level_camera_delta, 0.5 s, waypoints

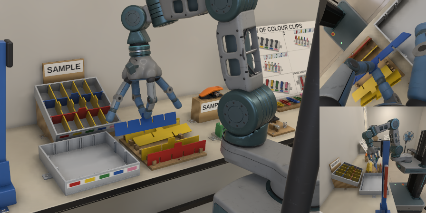R -16 498 1138, 13 96 -23, -50 27 82, 0, tips 0 -7 157, 110 0 149, 0 9 157, -109 0 149. Camera 636, 2 39 92, 100 -5 0

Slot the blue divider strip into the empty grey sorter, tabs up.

R386504468516500514500t500511494i492500505m500484490r511500506
